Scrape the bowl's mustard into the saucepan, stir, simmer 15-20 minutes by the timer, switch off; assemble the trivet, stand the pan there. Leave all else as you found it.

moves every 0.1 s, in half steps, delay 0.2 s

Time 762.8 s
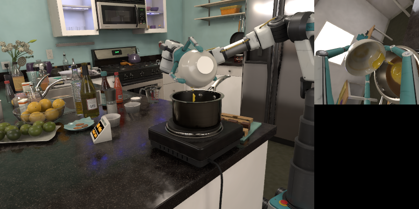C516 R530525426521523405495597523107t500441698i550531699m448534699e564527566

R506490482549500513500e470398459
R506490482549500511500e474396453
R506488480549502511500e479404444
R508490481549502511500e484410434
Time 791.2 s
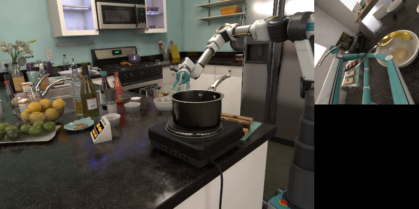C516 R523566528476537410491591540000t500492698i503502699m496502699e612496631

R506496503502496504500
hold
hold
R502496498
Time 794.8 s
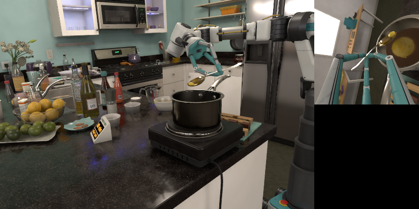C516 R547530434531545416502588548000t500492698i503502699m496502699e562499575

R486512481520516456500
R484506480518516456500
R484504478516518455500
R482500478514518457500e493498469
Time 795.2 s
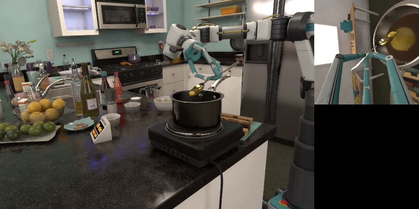C516 R544532431536546419528578556000t500492698i503502699m496502699e560498569

R482500478512518459500e493500471
R480502480512518457500e493504469
R478506480510520457500e493510471
R474508479511520455500
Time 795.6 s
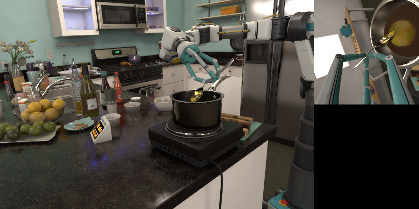C516 R541532428539543419551564558000t500492698i503502699m496502699e559497564

R474512481511520455500
R472514481512520455500
R470518483512520455500
R465528488518520458500
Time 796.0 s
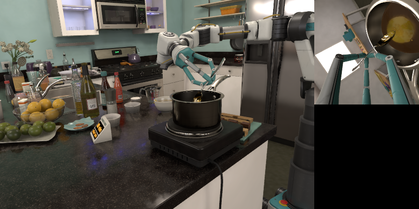C516 R537534425541538417571544555000t500492698i503502699m496502699e558499559

R456538496522520462500
R446536495518514476500
R440532492511506491500
R457518490
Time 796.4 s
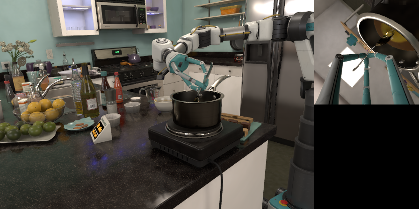C516 R530539423540537416584520550000t500492698i503502699m496502699e557501553

R477508494
hold
hold
R504498500500500502500t500511496i478489489m521490490
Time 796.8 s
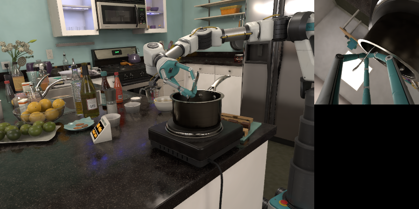C516 R523543422540539417585517549000t500495697i503500699m496500698e557503547

hold
Rt500498503i498500501m502501501
hold
Rt500501502
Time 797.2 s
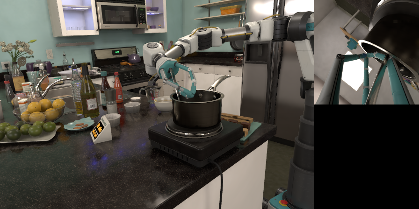C516 R523543422540539417585518549000t500495697i504501699m495501699e557503547

Rt500504500i497499499
Rt500504499i493496497m507496497
Rt500504498i491495496m509495496
Rt500504498
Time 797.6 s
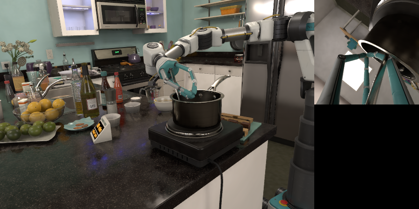C516 R523543422540539417585518549000t500494700i505503701m494503701e557503547

hold
hold
hold
R509496475486500495500
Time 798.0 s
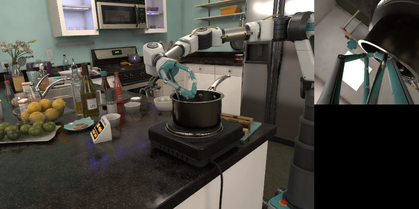C516 R523543422540539417585518549000t500494699i505503701m495502700e557503547

R516494455475502487500
R548498461476506474500
R574500487489512465500e507534555
R582502528509514467500e505494589
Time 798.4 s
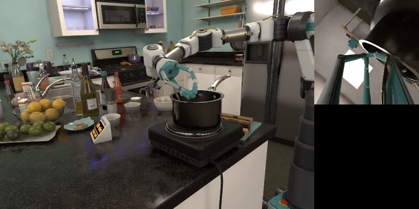C516 R524542418541531414586518548000t500494699i504502701m495502700e557508546

R563502558528512477500
R516504562539506496500
R469504549541498516500i492496497
R442500520525488531500
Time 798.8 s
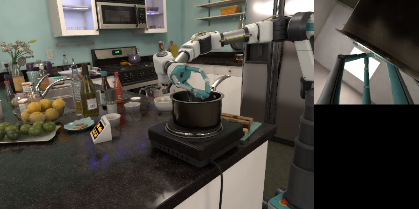C516 R535542422540529413591501542000t500494699i504503701m495503700e558504559

R434494493505482535500
R448490461479482526500
R466490438463488512500t500503499i493496497
R508492438459498492500m508496497
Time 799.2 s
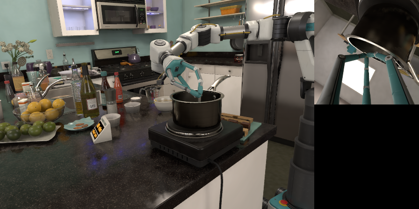C516 R526544425539544419588509547000t500494699i505503701m495503700e557500550

R551496455468508475500
R581498496489514467500e507530571
R585500535511516467500
R548502559532512481500
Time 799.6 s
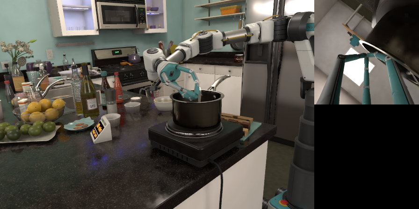C516 R527542416542526413588514546000t500494699i505502701m495502700e557510549

R504504563540504498500
R461502544536494518500
R440500518523486530500m507496497
R437494486499482534500
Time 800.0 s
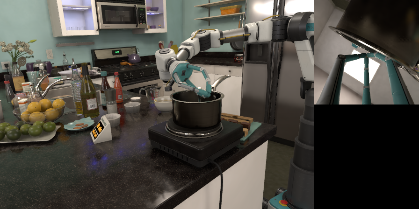C516 R534543425539535415591499542000t500494699i505502701m495502700e558501558

R446488456475484528500
R478490440461492510500
R516492437459500490500
R558496466475508471500e508556523
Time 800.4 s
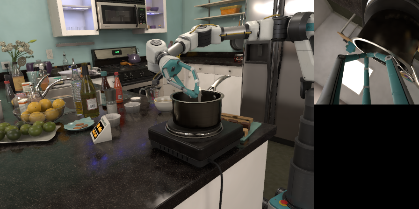C516 R524543423540541418586515549000t500494699i505502701m495502700e557503547

R584500502494514463500e507524571
R574502540515514467500
R548504561530512481500
R498504556538502502500
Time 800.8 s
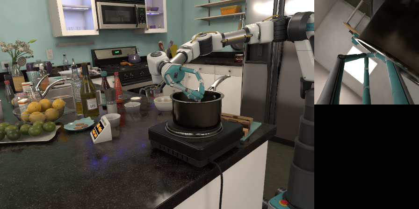C516 R532542417541524412590508544000t500494699i505502701m495502700e558509554

R460502540536494522500
R437498512519486534500
R434492481496482536500
R453490451474484523500
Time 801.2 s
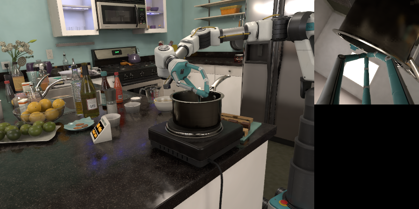C516 R531544426539540417590501543000t500494699i505502701m495502700e557499556

R478488434459492506500
R524496444463502484500
R563498470475510469500e507556533
R583498510497514466500e506518579
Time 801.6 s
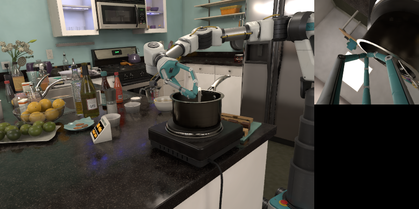C516 R524542419541534415586517549000t500494699i505502701m495502700e557507545

R578500542517514472500e505476593
R536502560533510487500e501444568
R492504560542502504500
R460502542536494518500
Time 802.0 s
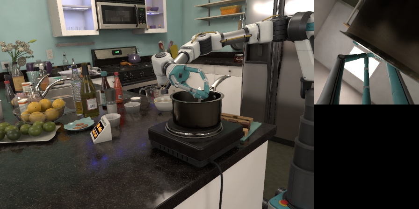C516 R535542420540526412591503542000t500494699i505502701m495502700e558506558

R449500523528490525500
R463500508516490522500
R482498502
hold
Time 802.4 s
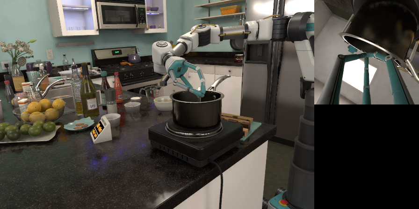C516 R529544427539545420590502544000t500494699i505502701m495502700e557497555

hold
hold
hold
R504482498
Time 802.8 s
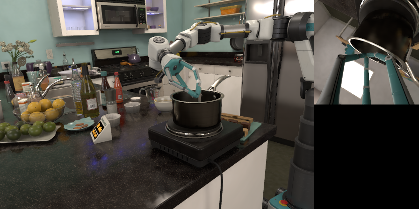C516 R527544427538548421589505546000t500494699i505502701m495502700e557496554

R506464501
R512438505506502505500i494496497
R521424512511506509500
R540428524520510520500
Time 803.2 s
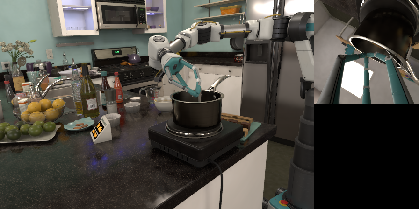C516 R527542427538548421589505546000t500494699i505502701m495502700e557494555

R557444534531516529500e526388561
R572462543539520536500e536370560
R580474546544522539500e545364551
R584480548546524541500e547374533
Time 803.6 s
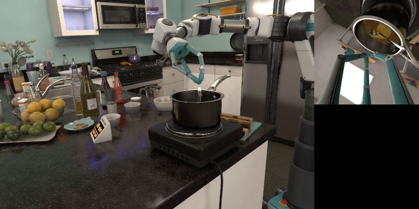C516 R532532432527561426591510541000t500494699i505502700m495502700e561477564

R582484548546524543500e551378515
R582484548546524543500e551384497
R582488546546524543500e551388477
R578490544546528541500e547400456
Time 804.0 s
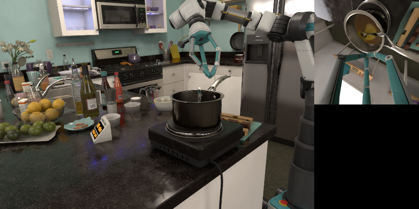C516 R544531441502581442592522533000t500494699i505502700m495502700e569456567

R575496538544532539500e543410434
R569504529543538534500e535426411
R568510521539544530500e538430385
R565516514537548528500e548432364
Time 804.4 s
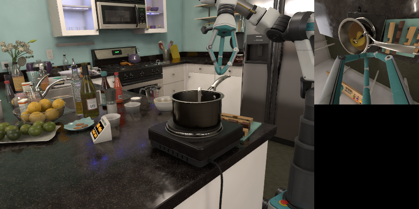C516 R555530449475590465590534526000t500494699i505502700m495502700e576440558

R565518512535552528500
R565522512535552528500
R561524514533550527500
R546534521530540523500
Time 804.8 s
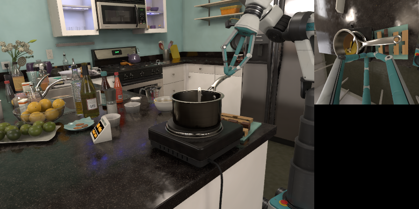C516 R564533454456589493589545511000t500494699i505502700m495502700e585429534

R529544527522528518500
R513546531515512512500
R499542530
R496526522
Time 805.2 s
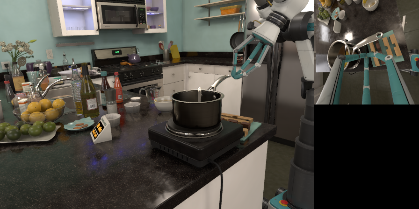C516 R570539459446582518583555500000t500494699i505502700m495502700e592427516

R497514512500498500500
R502504502
R504500498
hold
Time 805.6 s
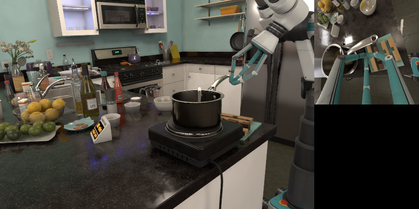C516 R569543462445581519583556501000t500494699i505502700m495502700e591428515

hold
hold
R500498504500498500500
R493498511500496500500
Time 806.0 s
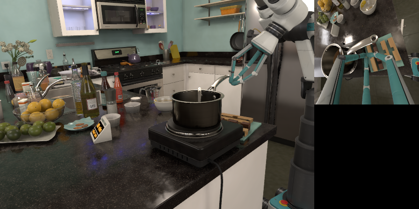C516 R569544462445581519583556501000t500494699i505502700m495502700e591428515

R484498523500492500500e478506538
R475498534500488500500e462516557
R470498539500486500500e459518566
R466498541500484500500e455524574
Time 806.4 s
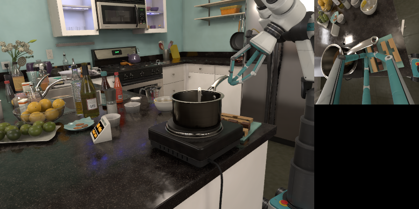C516 R567544464444581518583556503000t500494699i505502700m495502700e589429520

R462498538500484502500e454530578
R460498538500484502500e458530580
R456496538500484502500e457536584
R454496536502484500500e459540586
